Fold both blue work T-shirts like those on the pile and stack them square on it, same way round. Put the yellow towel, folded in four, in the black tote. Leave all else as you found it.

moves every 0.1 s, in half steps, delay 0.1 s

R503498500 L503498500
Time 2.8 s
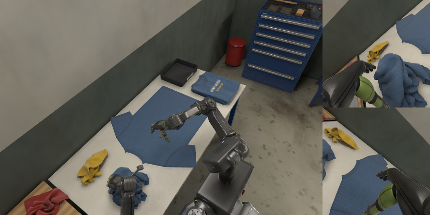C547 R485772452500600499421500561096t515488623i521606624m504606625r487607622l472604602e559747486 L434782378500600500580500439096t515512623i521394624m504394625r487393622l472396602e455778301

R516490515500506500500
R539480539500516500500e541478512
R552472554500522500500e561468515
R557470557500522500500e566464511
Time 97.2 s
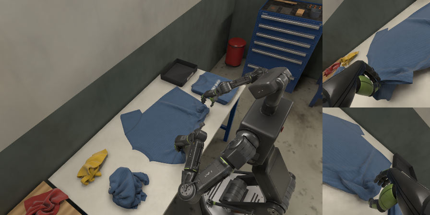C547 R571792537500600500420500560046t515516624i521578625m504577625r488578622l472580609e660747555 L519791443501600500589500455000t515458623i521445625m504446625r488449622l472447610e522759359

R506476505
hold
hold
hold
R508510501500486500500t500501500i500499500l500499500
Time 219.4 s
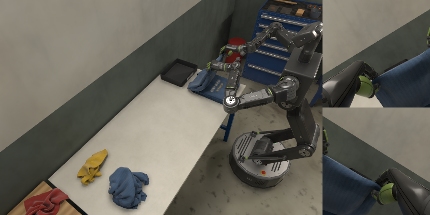C547 R609755629448584517431447549003t518541623i520560626m505558625r488555622l472556609e711718657 L581755587464584541572553455004t514460622i520442625m504441625r488446622l472445610e594742483

R527524483 L526524481e505512486
R529526481502502503500 L527524480502498503500e505512486
R529524481 L529524481502498503500
R527526480501500504500 L529526481502500503500
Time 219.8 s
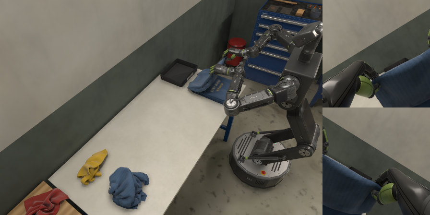C547 R615761625446582519432445549003t518541622i520560626m505558625r488555622l472556609e712722657 L587760583462582543571555457004t514460622i520442625m504441626r488446622l472445610e595745480

R526524481501500504500 L526526481502500503500
R524524482502500503500 L525526484
R524526485 L522526486502500503500
R522528486502500503500e498518497 L519526486
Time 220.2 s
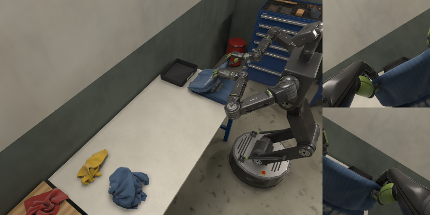C547 R620766622444581520434443548003t518541622i520560626m505558625r488555622l472556609e713727657 L592766580461581544570557458004t514460622i520442625m504441626r488446622l472445610e597749478

R519526486 L521528485502498503500
R519526486502500503500 L522526486e507518492
R521526485 L522526486502500503500e508512494
R522526486502502503500 L521526485
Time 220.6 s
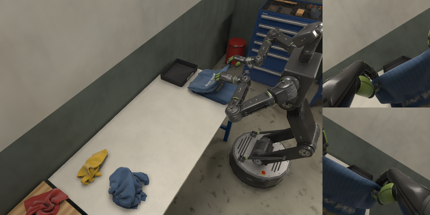C547 R624772619443579521435440547003t518541622i520560626m505558625r488555622l472556609e713731657 L596772577459579545569559459004t514460622i520442625m504441626r488446622l472445610e599754476

R522526486 L521528485501500502500
R521526485501500502500 L520526487502498503500
R521526485501500504500 L522526486
R520526487 L522526486502500503500
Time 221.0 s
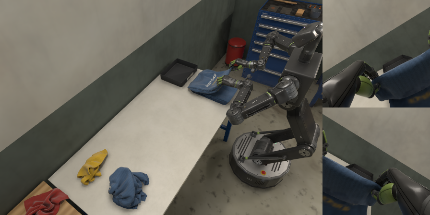C547 R628778616441578522437439547003t518541622i520560626m505558625r488555622l472556609e713737656 L600778574457578546568561461004t514460622i520442625m504441626r488446622l472445610e601758474

R520526487502500503500 L519528486
R521526485e495520494 L519528486502500503500
R521528485502500503500e495520494 L521528485
R522528486501502504500 L521528485502498503500
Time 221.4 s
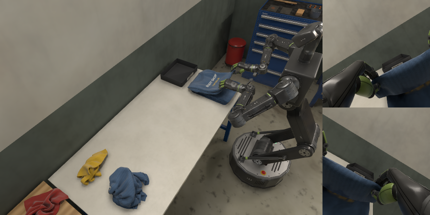C547 R633784614440576523438437547003t518541622i520560626m505558625r488555622l472556609e713742655 L605785572455576547567563461004t514460622i520442625m504441626r488446622l472445610e604762472

R522530486504502505500 L522528486504498505500
R521530485504500505500 L522530486504500505500e512516496
R519530486504500505500 L522530486504500505500
R520530487504502505500 L519530486504500505500
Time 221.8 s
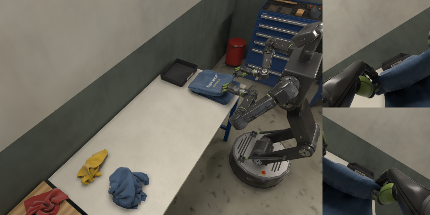C547 R637791611437574525441434546003t518541622i520560626m505558625r488555622l472556609e713748653 L609791569453574548565566463004t514460622i520442625m504441626r488446622l472445610e607766471

R522530486502502506500 L520532487504498505500
R521530485502500506500e517540485 L522532486504498505500
R519528486504500505500e518538487 L520528487504500505500
R514516492 L513516490
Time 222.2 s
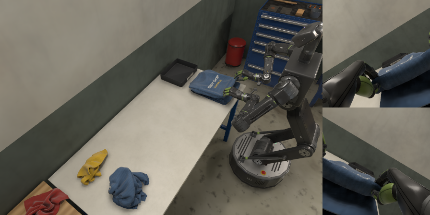C547 R641798608434570527444431545003t518541622i520560626m505558625r488555622l472556609e715756651 L613798566450571550563569466004t514460622i520442625m504441626r488446622l472445610e611771470

hold
hold
hold
hold
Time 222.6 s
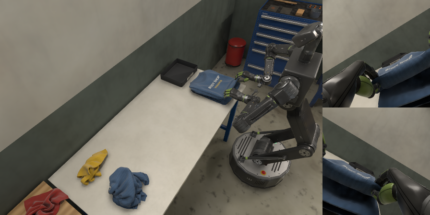C547 R642800608434570527444430544003t518541622i520560626m505558625r488555622l472556609e716759649 L614800565449570550563570466004t514460622i520442625m504441626r488446622l472445610e612772469

R502498499
R502500499 L503498498
R505504496 L505504496
R508510494e512516493 L508510494
R508514494e517520493 L511514494500498500500
R509514496e517518493 L511514494
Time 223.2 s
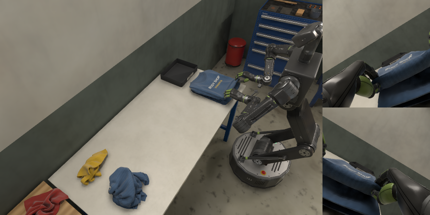C547 R643801607434570527444430544003t518541622i520560626m505558625r488555622l472556609e717760649 L614801565449570550563570466004t514460622i520442625m504441626r488446622l472445610e612772469

R509512496 L509512496
R511512494 L508512494
R510514493 L510514493
R508512494 L510512493
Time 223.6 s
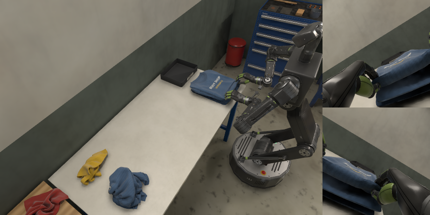C547 R644804606434570527444430544003t518541622i520560626m505558625r488555622l472556609e720763648 L616804564449570550563570466004t514460622i520442625m504441626r488446622l472445610e614774469

R505506496 L506506495
hold
hold
hold
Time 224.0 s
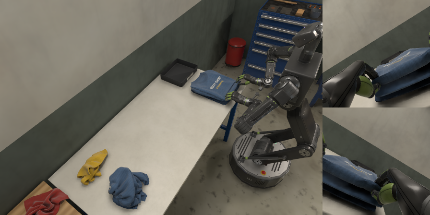C547 R645806606434570527444430544003t518541622i520560626m505558625r488555622l472556609e720764647 L617806563449570550563570466004t514460622i520442625m504441626r488446622l472445610e615775468

hold
hold
L502500499
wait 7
R502496499
L500496500t503487496r500501500
R503494500t498508497i500492497m500497499r500501500l500501500 L500494500t502491497i500507497m500504498r500499500l500499500
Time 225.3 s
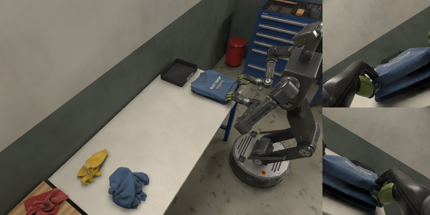C547 R645806606434570527444430544003t518541622i520560626m505558625r488555622l472556609e720764647 L617806563449570550563570466004t514460622i520442625m504441626r488446622l472445610e615775468

R501494502t498498500i501498499m500501500r500505500l500506500 Lt501501500i500501499m500500499r500495500l500494500
R500494500t497492502i501501500m499504501r500507500l500507500 L502494499t501508502i501497500m500497500r500492500l500493500
R502494499498500501500t497489502i500505500m499507501r500509499l500509500 L500494500t501511502i500494500m500495500r500491499l500490500
R502494499t497489501i500506500m500506500 L500494500498500501500t501510502i500493501m499494500r500492500
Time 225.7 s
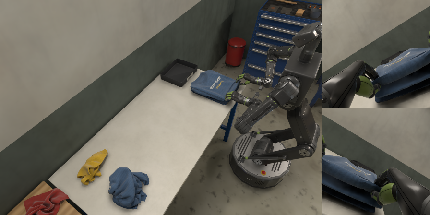C547 R645805606434570527444430544008t517537623i521560625m504560625r487559622l472561609e720764647 L617805563449570550563570466008t515463623i521441625m504440625r488442622l472441610e615775468

R502494499t499493500m500504500r500504500l501505500 L502494499l500494500
R506494495499500498500t500498500i500502500m500501500 L508494494t500502500i500498500m500498500e497496502
R513496490r500501500 L514494489e497498500
R518496487499500498500l500501500 L517494490499500498500
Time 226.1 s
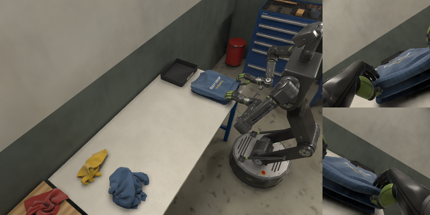C547 R645804606434570527444430545024t515527624i521566625m504566625r487566622l473568609e721764647 L617805563449570549563570465024t515473625i521434626m504434625r488434622l472433610e614774469

R518496487m500501500r500501500 L519496489r500499500l501499500
R519494489500500497500 L518496487499500498500
R518494487t500499500i500501500r500501500l500501500 L518496487t500501500i500499500m500499500r500499500l500499500
R516496488499500498500e516512495 L516496488499502498500
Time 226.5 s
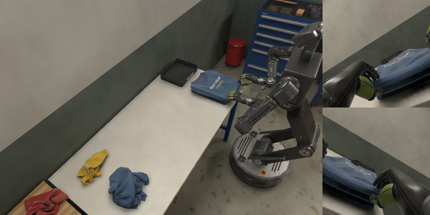C547 R649804603435572526443432545023t515528625i521566625m504566626r487566622l473568609e722765647 L621804561450571549563569465023t515472625i521434625m504434625r488433622l473432610e615775468

R516496488m500501500r500501500l500501500e522514493 L517496490t500502500i500499500r500499500l500499500
R519496489499500498500i500501500l500501500e521512495 L517496490499500498500i500499500
R517494490499500498500t500499500m500501500r500501500l500501500e518510494 L516496488498500497500i500499500m500499500r500499500l500499500
R517496490499500498500r500501500l500501500 L516496488
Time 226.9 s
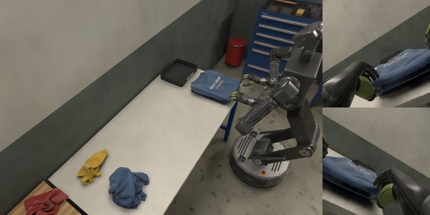C547 R653803601436573526442433546025t515527625i521567625m504567626r487567621l473569609e725767646 L625803559451572548564568464026t515474625i521433625m504433625r488432622l473431610e616776467

R516496488499500498500 L516494488
hold
L503498498
L502500499
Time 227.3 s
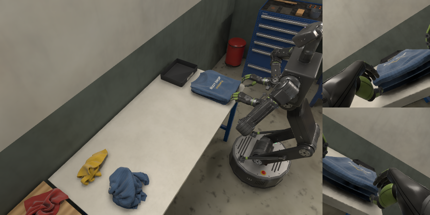C547 R656803599437573525441434546026t515526625i521567625m504568626r487568621l473570609e727769645 L627803556452573548565567463027t515474625i521433625m504432625r488432622l472430610e617776466

hold
R502498499
hold
R502494503499492496500t500499500i500501500m500501500r500501500l500501500 L496494498498506497500t500501500i500499500m500499500r500499500l500499500
R503488510498480491500 L487486492492520493500
R505480516496474488500 L482478489491530492500
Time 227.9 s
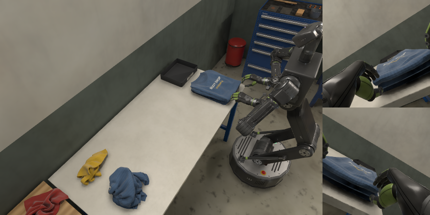C547 R656802599437574524439435545026t515526625i521568625m504568626r487568622l473570609e728767646 L627803556453574548565566462027t515474625i521432625m504432625r488432622l472430610e617775465

R506478518495472486500 L480478487490532490500t500501500l500499500
R505478516495470486500t501499500i500501500m500501500r500501500l500501500 L480478487490532490500t500501500i500499500m500499500r500499500
R505478516495470486500 L479478488488532491500e481410447
R505478516496470488500t500498500i500501500m500501500r500501500l500501500e556420518 L480478487488532491500t500501500i500499500r500499500l500499500e489412448
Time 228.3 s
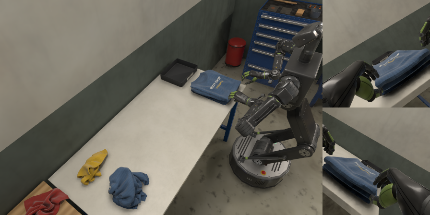C547 R656799602442581509425442533028t515525625i521569625m504569626r487569622l473571609e738752654 L624799554470580551558558443029t515475624i521431625m504431626r488431622l472429610e610758453

R505480516496470488500t500499500i500501500l500501500e558426512 L482478489490530490500i500499500
R495476521497476485500t500498500i500502500m500502500r500501500l500502500e541436505 L472474496487524490500t500502500i500498500m500499500r500499500l500498500
R478468531499488481500t500499500r500501500 L455466506482512493500i500499500r500499500
R463464537501496477500t500498500r500502500l500502500 L446462515478506494500t500502500i500498500m500498500r500498500l500498500
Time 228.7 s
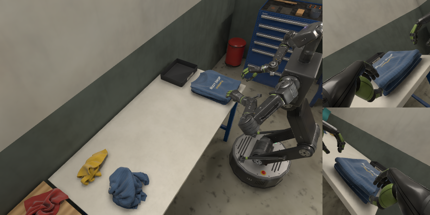C547 R657794606450586495414451518031t515524625i521570625m504570626r487570622l472572609e749736657 L619795552487587548548548427031t515476624i521430625m504430626r487430622l472428610e609741443

R459464538504498475500i500501500 L443462517478502494500i500499500
R459462538504498475500t500498500i500501500m500501500r500502500l500502500 L441460518478502494500t500502500i500498500m500498500r500498500l500498500
R460464537504498475500i500501500l500501500 L445462516476502495500i500499500
R465460536503502478500i500501500m500502500l500501500e458434504 L448460514478500494500i500499500
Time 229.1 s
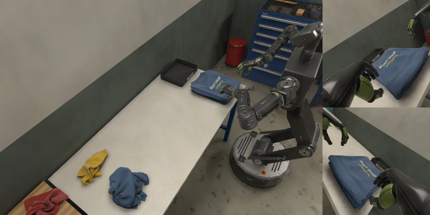C547 R649787614466594496407467515034t515522624i521572625m504571626r487572622l472574609e744725659 L607787555492594534547534419035t515478624i521428625m504428626r487428622l472426610e605731446

R473458530500508483500i500501500r500501500e466438501 L452458508482496493500m500499500e483456525
R477456529499512486500t500499500i500501500l500501500 L452456506485492496500t500501500i500499500r500499500l500499500
R479456528501514484500i500501500 L454454504486490495500
R477458529501514484500t500498500i500501500m500501500r500501500l500501500 L455456503486490495500t500502500i500499500m500499500r500499500l500499500
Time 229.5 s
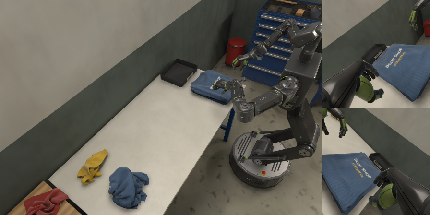C547 R642779621479598497404480518037t515521624i521573625m504573626r487574622l472575609e736713659 L595779557495598520550520416037t515479624i521427625m504427626r487427622l472425610e602722451

R476456528501514484500t500499500i500501500l500501500 L454456504486492495500
R476456528501514484500t500499500i500501500r500501500l500501500 L452456506486492495500i500499500m500499500r500499500l500499500
R476456528500512487500 L452456506488490497500
R477456529500514487500t500499500i500501500m500501500r500501500l500501500 L452454506486490498500i500499500m500499500r500498500l500498500
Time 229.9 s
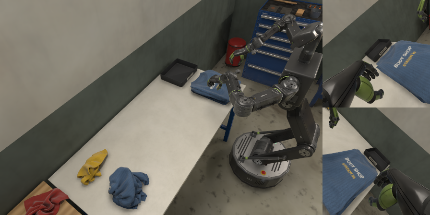C547 R637770628490600499405491528039t515520624i521574625m504574626r487574622l472576609e730703657 L585770557498599510556509418040t515481624i521426625m504426626r487426622l472424610e600716456

R477456529501514484500e467458485 L452456503485492496500
R483466520502510489500e472466486 L464466502489494496500
R492482509 L484482502
hold
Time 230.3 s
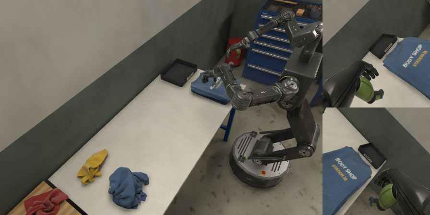C547 R632761633500600500407500537041t515519624i521575625m504575626r487575622l472577609e724695654 L575761558501600500561500421041t515481624i521425625m504425626r487424622l472422610e598711462

R503496500500500500500
hold
L502498499
R502500499 B500501500
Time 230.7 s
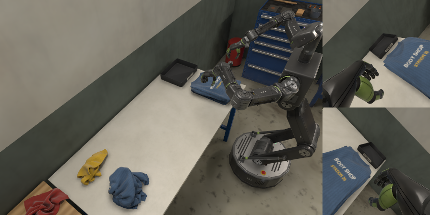C547 R632761634500600500407500537041t515519624i521575625m504575626r487575622l472577609e723695654 L575761558501600500561500421041t515481624i521425625m504425626r487424622l472422610e598711462

B500504500
B501507500
B501512500
B501516500
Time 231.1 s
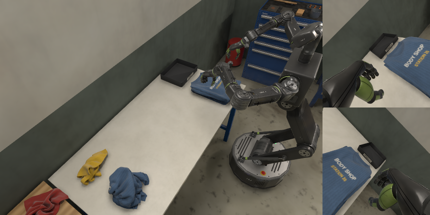C547 R631761633500600500407500537041t515519624i521575625m504575626r487575622l472577609e723695653 L574761557501600500561499421041t515481624i521425625m504425626r487424622l472422610e597711461

B502520499
B502524499
B502528499
B502531500
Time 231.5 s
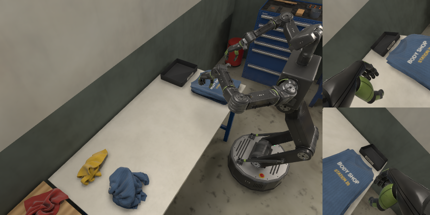C547 R626761627500600500407500537041t515519624i521575625m504575626r487575622l472577609e717695647 L568761551501600500561499421041t515481624i521425625m504425626r487424622l472422610e591711454

B503534500
B503537499
B504541499
B504545499
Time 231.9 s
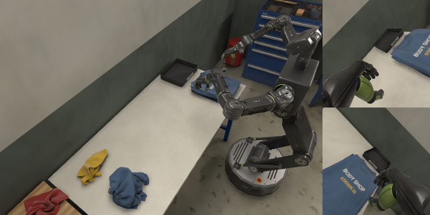C547 R617761615500600500407500538041t515519624i521575625m504575626r487575622l472577609e709695635 L559761540501600500561499421041t515481624i521425625m504425626r487424622l472422610e582711443

B504548499
B504550499
B504554499
B504557499
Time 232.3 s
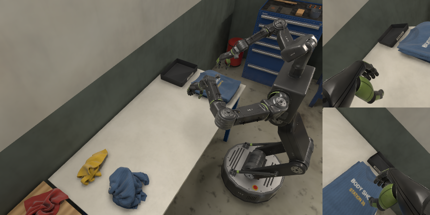C547 R604761600500600500407500538041t515519624i521575625m504575626r487575622l472577609e696695619 L546761524501600500561499421041t515481624i521425625m504425626r487424622l472422610e569711428

B505558499
B505560499
B505563498
B505564498
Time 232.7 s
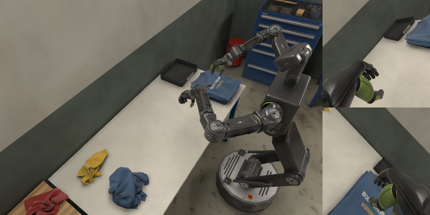C547 R589761580500600500408500538041t515519624i521575625m504575626r487575622l472577609e681695600 L531761505501600500561500421041t515481624i521425625m504425626r487424622l472422610e553711409

B506565499
B506567499
B506567498
B505567498
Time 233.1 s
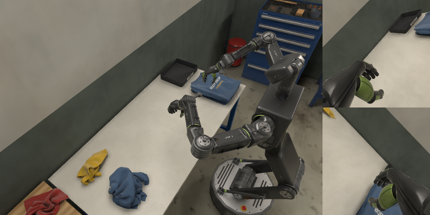C547 R571761559500600500408500539041t515519624i521575625m504575626r487575622l472577609e663695578 L513761484501600500560500420041t515481624i521425625m504425626r487424622l472422610e534711387

B505569499
B506570499
B506569499
B505568498
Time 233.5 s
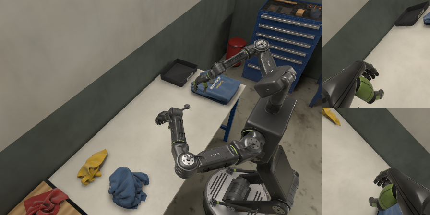C547 R552761536500600500408500539041t515519624i521575625m504575626r487575622l472577609e644695555 L494761461501600500560500420041t515481624i521425625m504425626r487424622l472422610e515711365

B505568498
B506568499
B506568499
B506567499
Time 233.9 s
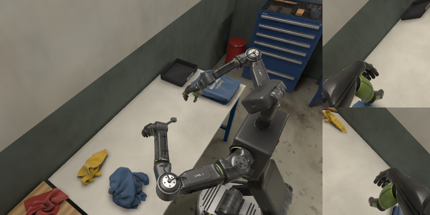C547 R534761513500600500408500539041t515519624i521575625m504575626r487575622l472577609e626695532 L475761439501600500560500420041t515481624i521425625m504425626r487424622l472422610e496711342

B505565498
B505562499
B505561499
B505559499
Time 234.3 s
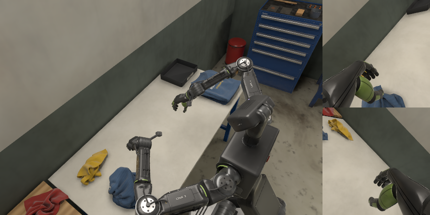C547 R515761492501600500408500540041t515519624i521575625m504575626r487575622l472577609e608695510 L456761417501600500559500419041t515481624i521425625m504425626r487424622l472422610e477711321

B505557498
B504554499
B504552499
B504549499
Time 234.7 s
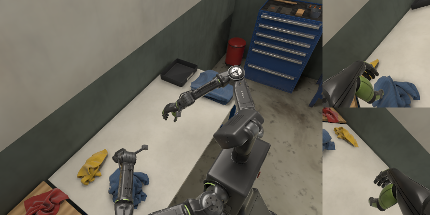C547 R500761473500600500408500540041t515519624i521575625m504575626r487575622l472577609e592695491 L440761399501600500559500419041t515481624i521425625m504425626r487424622l472422610e461711302

B504547499
B503543499
B503541499
B503536499
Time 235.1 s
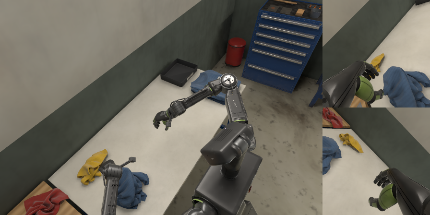C547 R487761458500600500408500540041t515519624i521575625m504575626r487575622l472577609e579695475 L427761384501600500559500419041t515481624i521425625m504425626r487424622l472422610e447711287

B503533499
B503530499
B502526500
B502522500
